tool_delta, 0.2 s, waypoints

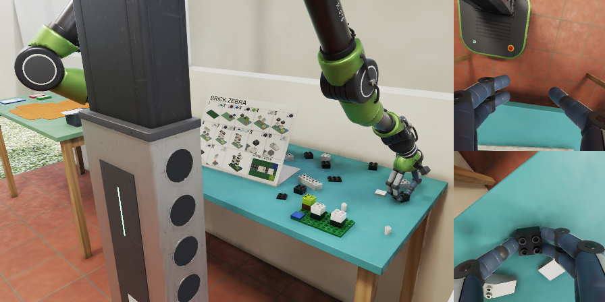R 555 558 1053, 0 100 0, -95 0 -32, 25, tips 0 -21 144, 12 21 147, -12 21 146. L -210 444 1061, -1 100 0, -78 0 62, 50, tips 0 34 145, 12 -33 146, -12 -33 146. Base. Camera 581, -1 35 94, 100 2 0

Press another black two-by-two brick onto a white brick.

R500501489500500500485t500530486i500474489m500476490 L500500500501499499499t500500500i500500500m500500500 B501500500
